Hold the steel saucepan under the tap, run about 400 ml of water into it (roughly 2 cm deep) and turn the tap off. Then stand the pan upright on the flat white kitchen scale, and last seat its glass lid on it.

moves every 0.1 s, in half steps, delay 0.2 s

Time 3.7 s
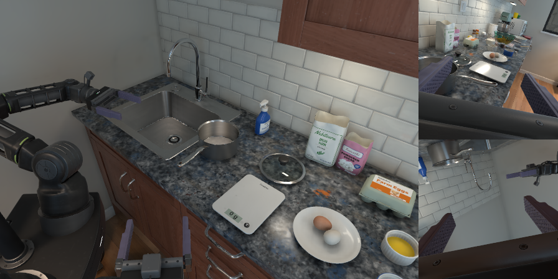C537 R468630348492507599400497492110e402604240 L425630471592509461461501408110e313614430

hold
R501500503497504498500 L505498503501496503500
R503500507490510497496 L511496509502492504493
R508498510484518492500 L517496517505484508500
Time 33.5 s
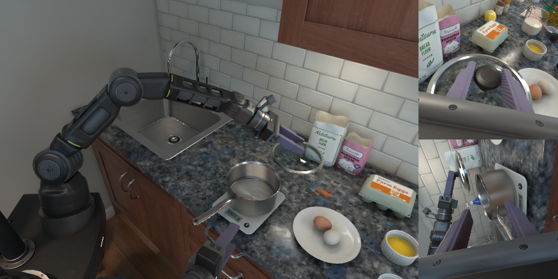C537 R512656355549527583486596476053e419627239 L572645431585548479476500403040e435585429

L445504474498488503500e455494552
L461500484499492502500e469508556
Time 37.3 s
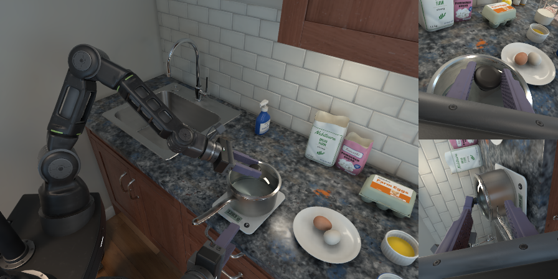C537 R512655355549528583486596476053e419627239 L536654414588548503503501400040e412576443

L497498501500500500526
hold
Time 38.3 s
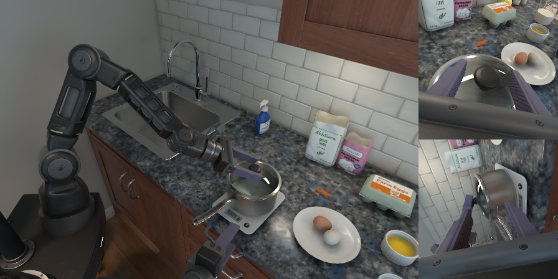C537 R512655355549528583486596476053e419627239 L536654414588548503503501400068e412575443

L444442497500500500505
L436432499
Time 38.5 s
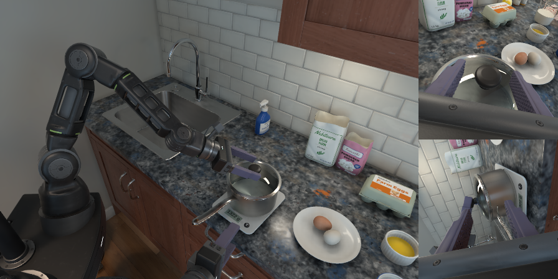C537 R512656355549528583486596476053e419627239 L534652414587549504504500400073e409574442

L434428498
L444438497
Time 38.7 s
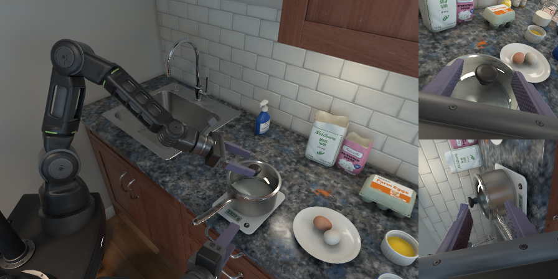C537 R512655355549527583486596476053e419627239 L528646413587549504504500400078e401569438

L459456499
L477476500
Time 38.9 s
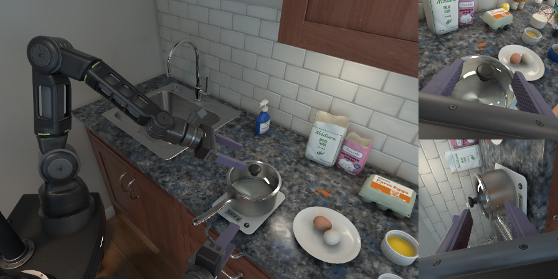C537 R511655355549527583486596476053e419627239 L520638413587548504504500400078e389565432

L490490501500500500503
hold
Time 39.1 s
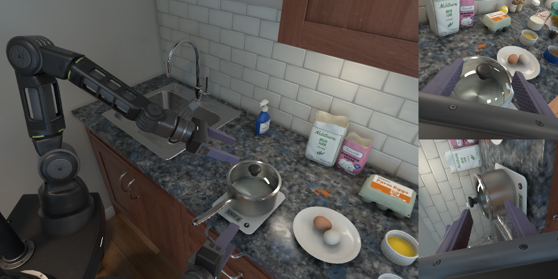C537 R511655355549527583486596476053e419627239 L517634413587548504504500400078e382563428

hold
hold
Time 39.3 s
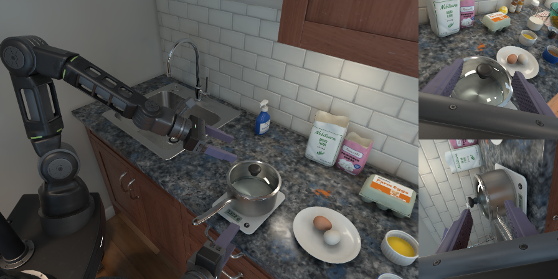C537 R512655355549527583486596476053e419627239 L515632413587549504504500400078e380563426

hold
hold
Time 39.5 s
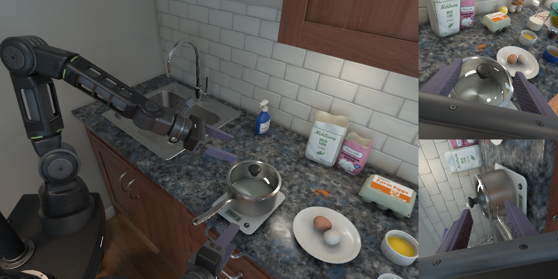C537 R512656355549528583486596476053e419627239 L515632413587549504504500400081e380563426

hold
L497500501
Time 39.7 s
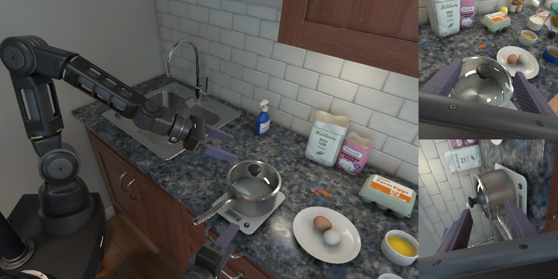C537 R512655355549528583486596476053e419627239 L515632413587549504504500400081e380563426

L496500502
hold
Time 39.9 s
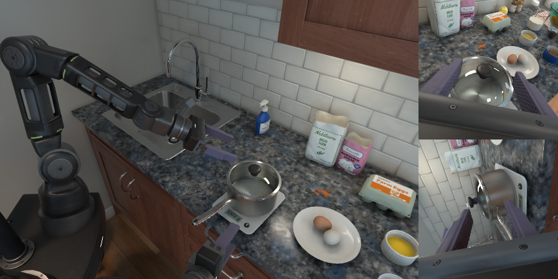C537 R512655355549528583486596476053e419627239 L515632413587549504504500400081e380563426

hold
hold
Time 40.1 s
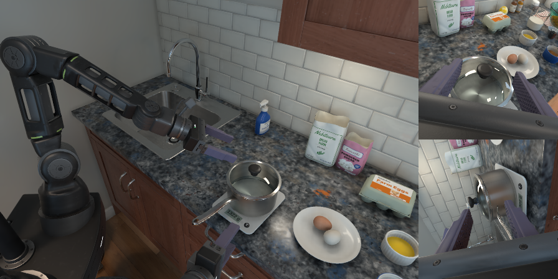C537 R512655355549528583486596476053e419627239 L515632413587549504504500400081e380563426

hold
hold
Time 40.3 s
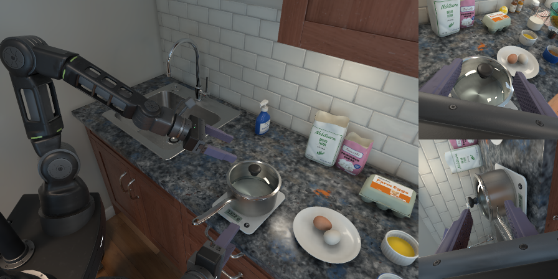C537 R511655355549528583486596476053e419627239 L515632413587549504504500400081e380563426

hold
hold
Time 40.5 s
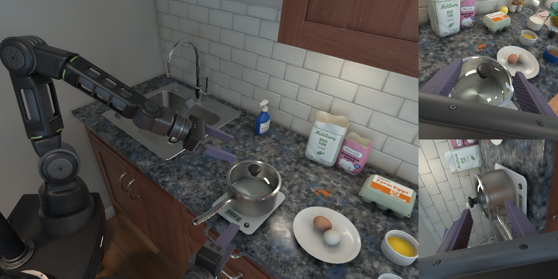C537 R511655355549528583486596476053e419627239 L515632413587549504504500400081e380563426

hold
hold
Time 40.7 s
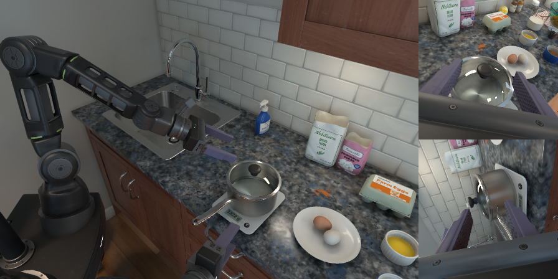C537 R511655355549528583486596476053e419627239 L515632413587549504504500400081e380563426

hold
hold
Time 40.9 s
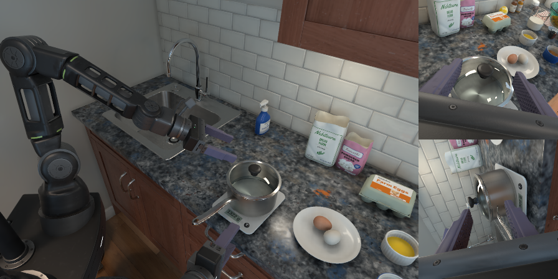C537 R511655355549528583486596476053e419627239 L515632413587549504504500400081e380563426

hold
hold
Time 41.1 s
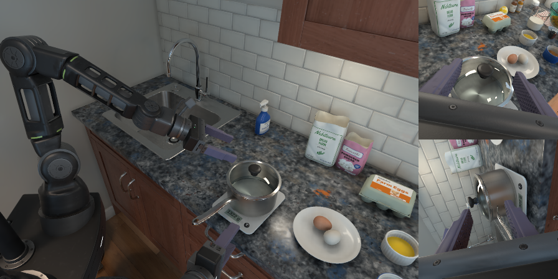C537 R511655355549528583486596476053e419627239 L515632413587549504504500400081e380563426

hold
hold
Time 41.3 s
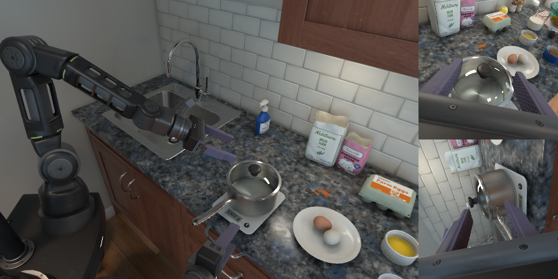C537 R512655355549528583486596476053e419627239 L515632413587549504504500400081e380563426

hold
hold
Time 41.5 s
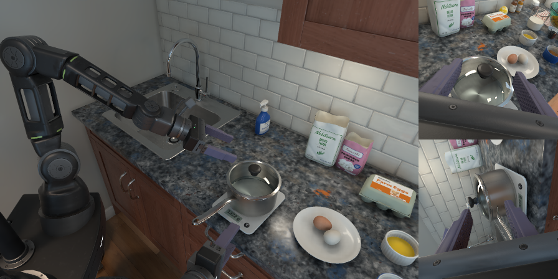C537 R512655355549528583486596476053e419627239 L515632413587549504504500400081e380563426

done
